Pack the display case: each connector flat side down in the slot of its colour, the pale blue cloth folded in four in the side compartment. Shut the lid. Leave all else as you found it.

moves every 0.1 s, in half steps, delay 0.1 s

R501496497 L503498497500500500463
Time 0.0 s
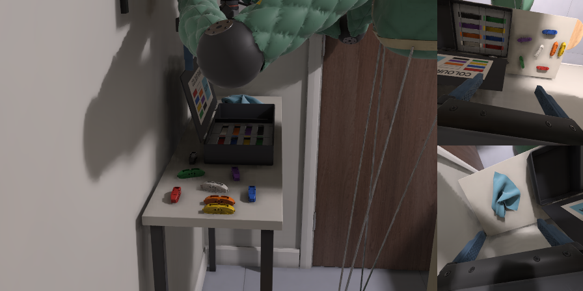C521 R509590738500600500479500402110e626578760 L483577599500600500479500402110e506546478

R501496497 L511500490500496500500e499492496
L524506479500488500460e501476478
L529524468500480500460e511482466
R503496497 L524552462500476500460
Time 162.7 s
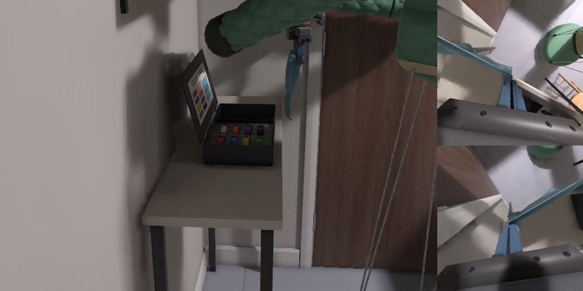C521 R574605760501600499459499409002e698556741 L569605715500600500520500402003e505558606

R438578503 L439576501e504528483
R408556504 L409554502
R398534506 L397532505
R396520506 L391520505
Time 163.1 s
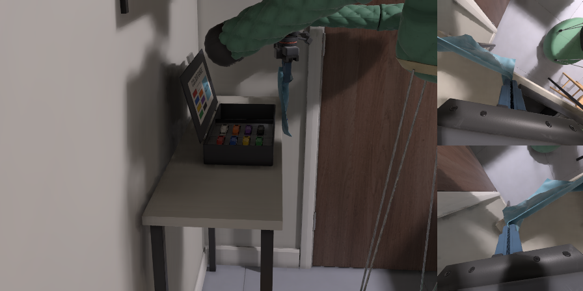C521 R560620762501600499459499409002e687564738 L556620717500600500520500402003e505563601

R400516507 L398516506
R405512507e385502485 L402512504
R410510508 L407508505
R408508507 L407508505
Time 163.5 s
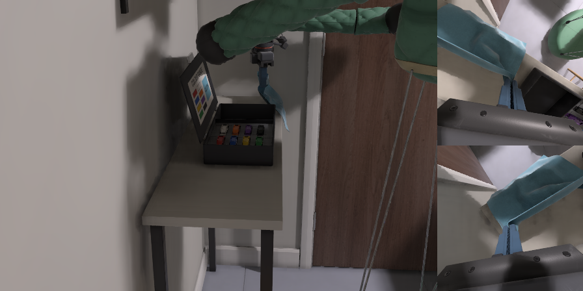C521 R540624764501600499459500409002e666567736 L535624719500600500520500402003e500561597

R412508505 L411508504
R431506502 L426506501
R449502502 L445502501
R476498501 L474498499
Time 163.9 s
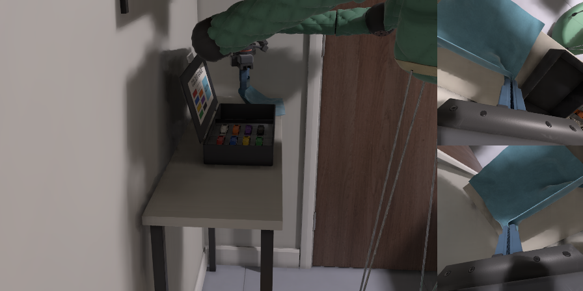C521 R523626766501600499459500409002e647566732 L519627721500600500520500402003e497558596

hold
hold
hold
L498496496
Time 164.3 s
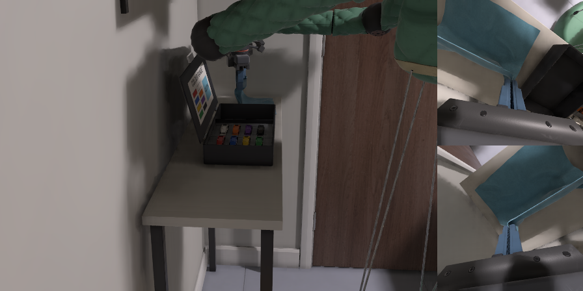C521 R521626766500600500459500409002e644565731 L517627721500600500520500402003e497558596

Le517512514
Le527532512
Le538552511
Le544562510
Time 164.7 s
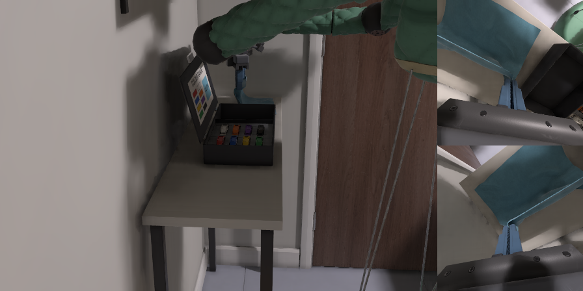C521 R521627766501600500459500409002e644565731 L516626721500600500520500402003e498560595

Le545560512
Le549558513
Le552554515
Le551550517
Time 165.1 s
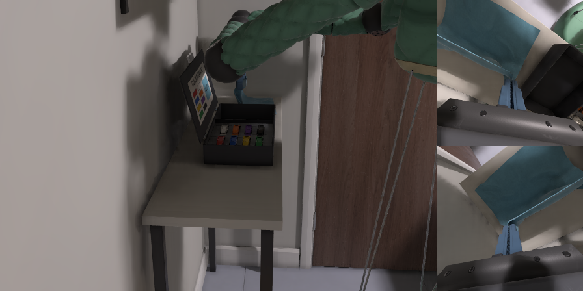C521 R521626766500600500459500409002e644565731 L516626721500600500520500402003e506572594

hold
Le521512518
hold
hold
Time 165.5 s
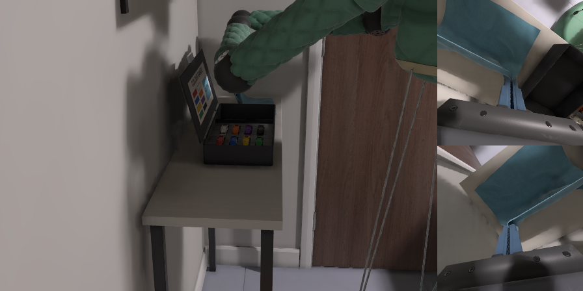C521 R521627766500600500459500409002e644565731 L516626721500600500520500402003e511580594

hold
R523500501502496501500 L525500498500496500500
R546504504502494501500 L554506501500494500500
R570514507500492500500 L584516505500492500500
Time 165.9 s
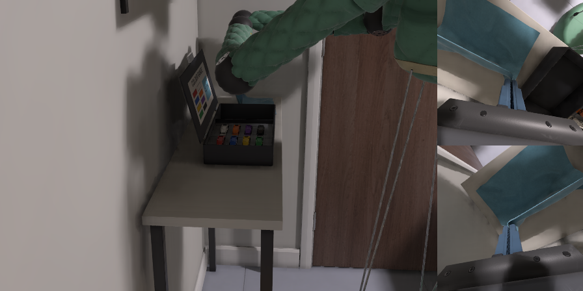C521 R522627766500600500460500409002e645565731 L518627721500600500521500402003e512580594

R581524506500490500500 L594522506499492502500
R578542503500492500500 L590540502500492500500e550532524
R565552500500494500500 L571552499e548534517
R548558496 L551560496
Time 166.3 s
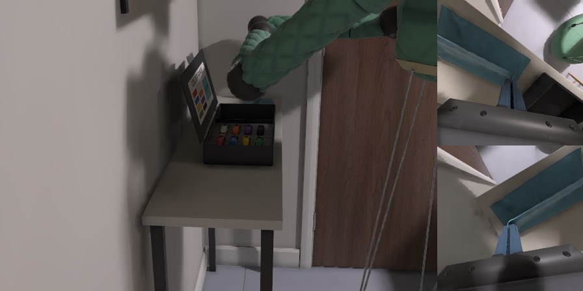C521 R539634767500600500465500406002e660568734 L537634722500600500527500404003e520586596

R533558499 L534558494500498500500
R519556495e492516488 L518554494
R508544496501500498531 L508546496500500500531
R504524498 L503524497
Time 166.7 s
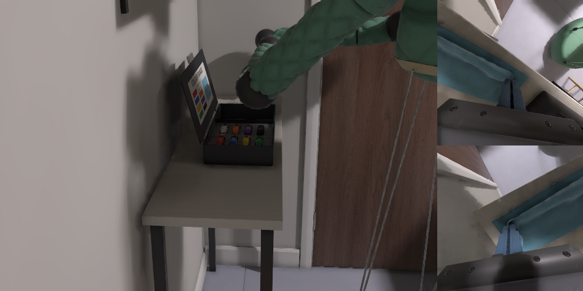C521 R545646767500600500466500406002e666573732 L544646722500600500528500404003e525592596

L501508496
L500496497500500500500
hold
hold
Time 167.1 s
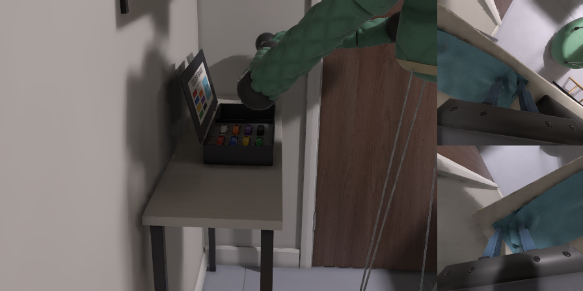C521 R545649767501600500466500406033e666573732 L544649722500600500528500404034e526592596

R500492497 L500492497
R500476497 L500472497
R500454494 L500446497e499488517
R497428487 L500418497e492482519
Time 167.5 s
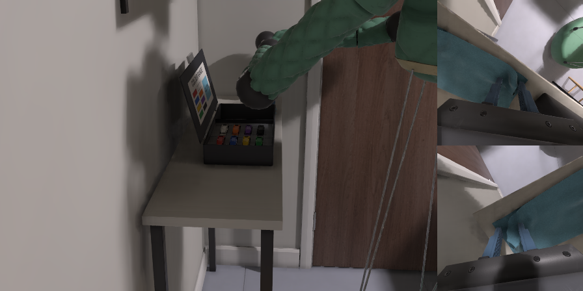C521 R545646767501600500466500406033e666573732 L544645722500600500528500404034e526592596

R496418473500498500500 L502404488e480472515
R491436445500490500500 L501408462500500497500e451460493
R486468418500482500500 L502428429499500492500e446474462
R481494398500480500500 L500460401499500489500e454504433
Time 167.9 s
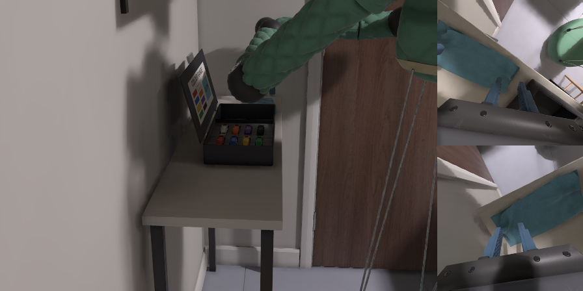C521 R544633762500600500469500405033e668569734 L544630719500600500528500404034e520587595

R481498398500480500500 L504486389497500487500e472526419
R481502395500480500500 L504500383496500486500e474526410
R483502399500480500500 L505500385499500486500e455500410
R484502401498482499500 L505502385497500487500e455494405
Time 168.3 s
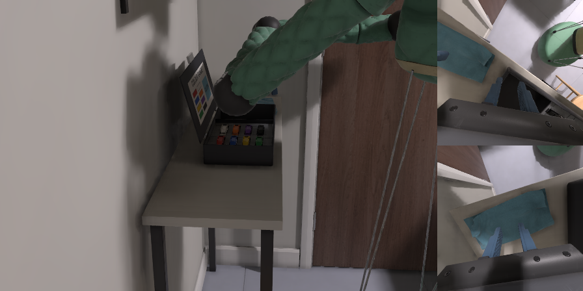C521 R539633739500600501485501401033e667572732 L544624695509600499527497404034e511590577

R486502408498484499500 L505500385497500487500
R488500427500486500500 L505500385496500486500
R491500448499490502500 L502502382497500485500
R495498472 L503500385499500486500
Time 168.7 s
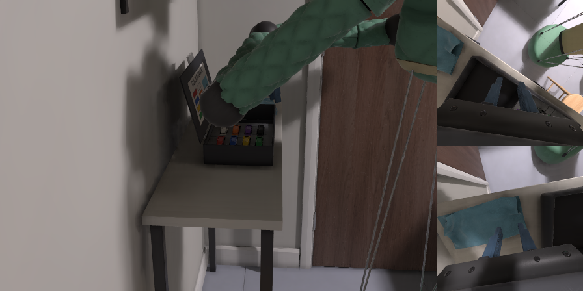C521 R536634723500600501496501400033e663576730 L545625672518598498527493404034e503590556

R499498486500498500500 L501502383497500487500e490508393
L499500382497500487500e495504391
L497500385497500487500
L494500383497500487500
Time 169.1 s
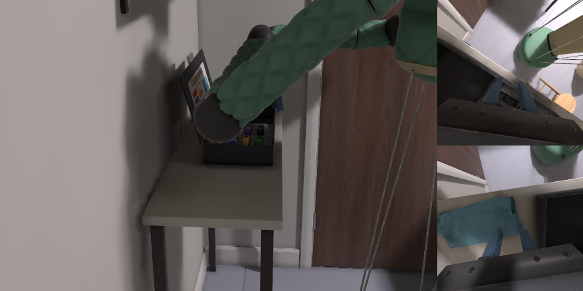C521 R536634720500600501497501400033e662576729 L545625652525597497526491404034e500592533

L493502384
L490502387498500493500
L489500386498500493500
L486500386498500493500
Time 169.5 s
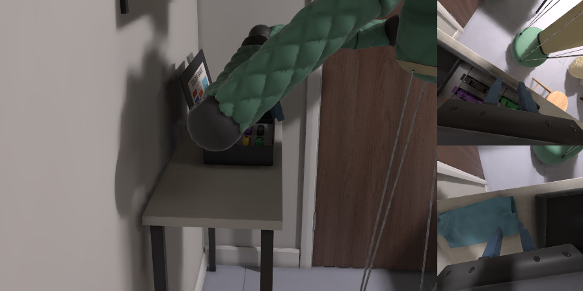C521 R536634720500600501497501400033e662576729 L542625626532595496526488404034e498587508

L487500388500500494500
L486500392500500494500
L485500391498500493500e508444394
L485500391498500493500
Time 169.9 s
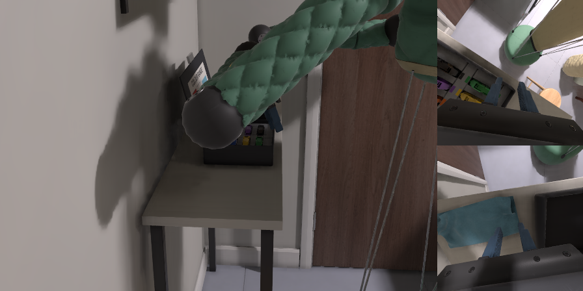C521 R536634720500600501497501400033e662576729 L538626602536593496525486404034e498576483

L485500391498500493500
L485500393500500494500
L487500400500500494500
L490500419498500496500
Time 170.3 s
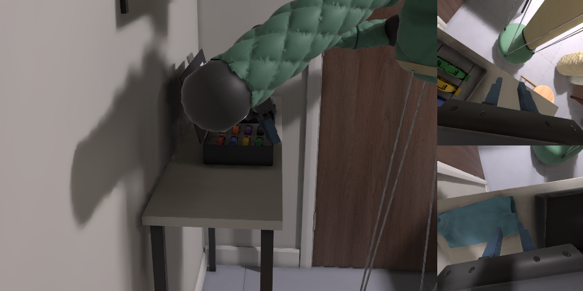C521 R536634720500600501497501400033e662576729 L535626583540592496525485404034e499560461

L493498442
L497498469
hold
hold
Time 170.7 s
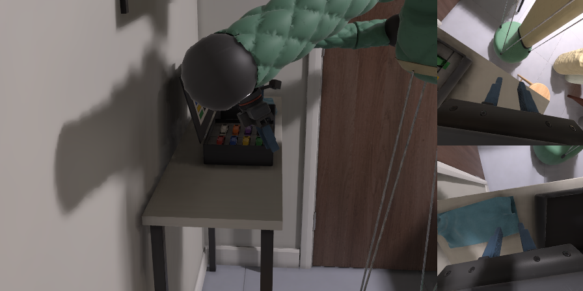C521 R536634720500600501497501400033e662576729 L532626570541591495524484404034e501547450

hold
hold
hold
R506498502 L506498502
hold
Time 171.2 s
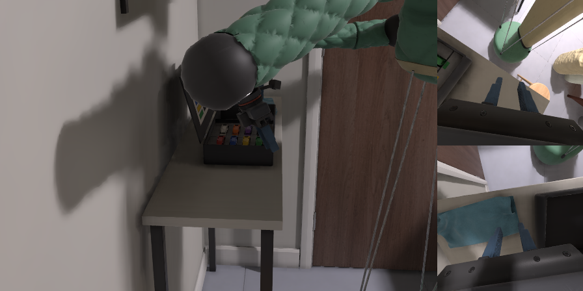C521 R535634720500600501497501400033e662576729 L532627570541591495524484404034e501547450

L506498502
hold
R503496500
hold
R504508501
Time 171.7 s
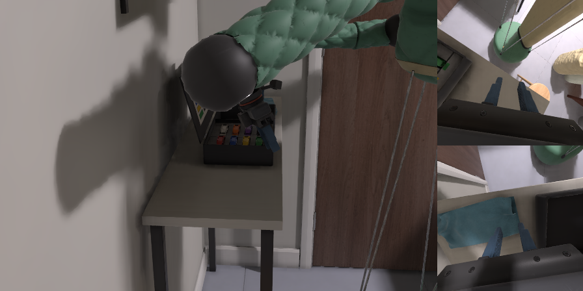C521 R536634720500600501497501400033e662576729 L533627570541591495524484404034e501548450

R505526504
R506540505
R506544505499500502500
R505542504
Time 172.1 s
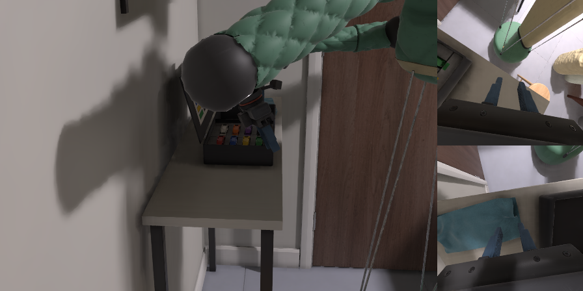C521 R536640721500600500497500400033e663578728 L533627570541591495524484404034e501548450

R503536503
R503530500 L503498500
R503530500
R503522500
